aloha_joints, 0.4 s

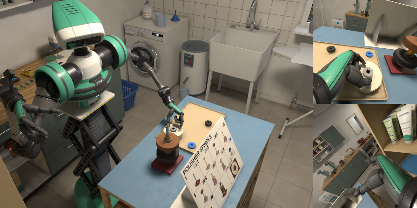R joints 12 45 62 132 64 -97 82, 342 -461 518, 81 49 -32, 51 -86 -3, 96, tips 15 -12 123, 21 106 124, 4 106 125, -13 107 122, -28 104 102. L joints -9 61 -20 116 39 -22 73, 439 208 67, 20 -69 -70, -96 -28 0, 32, tips 15 -14 124, 15 -78 125, 7 -44 74, -10 -40 66, -21 -39 59. Torso joints 385. Base. Camera 1018 -836 1076, -45 68 -58, 84 55 -2
[-0.158, 1.072, -0.344, 2.016, 0.688, -0.389, 1.273, 0.33, 0.015, -0.014, 0.124, 0.015, -0.078, 0.125, 0.007, -0.044, 0.074, -0.010, -0.040, 0.066, -0.021, -0.039, 0.059, 0.211, 0.779, 1.083, 2.313, 1.109, -1.691, 1.431, 1.00, 0.015, -0.012, 0.123, 0.021, 0.106, 0.124, 0.004, 0.106, 0.125, -0.013, 0.107, 0.122, -0.028, 0.104, 0.102, 0.385, 0.000, 0.000, 0.000]

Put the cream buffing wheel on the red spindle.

[-0.141, 1.035, -0.365, 1.997, 0.668, -0.395, 1.261, 0.34, 0.016, -0.014, 0.124, 0.015, -0.079, 0.125, 0.007, -0.044, 0.074, -0.010, -0.040, 0.065, -0.021, -0.039, 0.059, 0.211, 0.779, 1.083, 2.313, 1.109, -1.691, 1.431, 1.00, 0.015, -0.012, 0.123, 0.021, 0.106, 0.124, 0.004, 0.106, 0.125, -0.013, 0.107, 0.122, -0.028, 0.104, 0.102, 0.385, 0.000, 0.000, 0.000]
